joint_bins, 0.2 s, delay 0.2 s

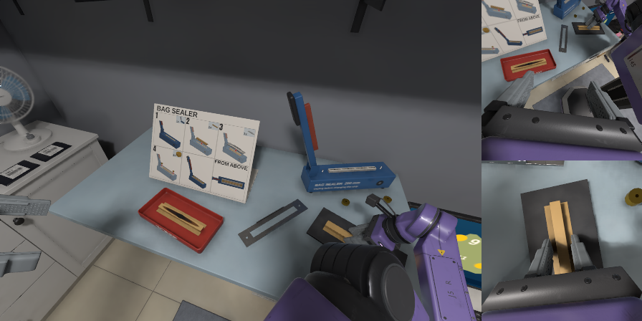R joints -50 -6 -94 131 42 115 -96, 97 -529 868, 50 3 -86, 7 -100 0, 34. L joints 116 48 82 98 129 83 -81, 449 47 1167, -22 -75 -62, -97 26 3, 94. Torso joints 722. Base. Camera 110 -60 1451, 54 -53 -65, -71 -71 0

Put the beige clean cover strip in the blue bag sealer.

126 132 132 129 131 132 129 23 128 128 128 128 128 128 128 255 128 128 128 128
